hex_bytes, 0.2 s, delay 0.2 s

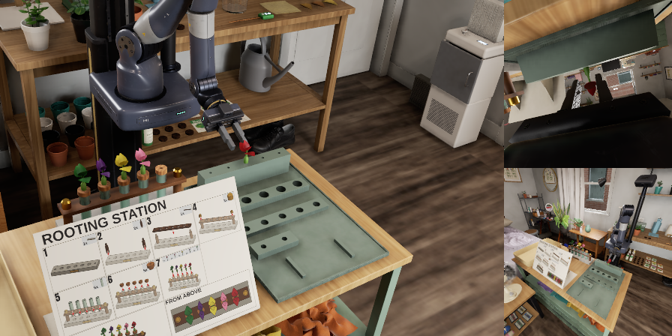R 38 916 1413, 50 37 -78, 84 0 54, 30. Base. Camera 1019, 5 58 82, 100 -8 0

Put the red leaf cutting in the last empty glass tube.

7FA7FD863800800800BA1800800800
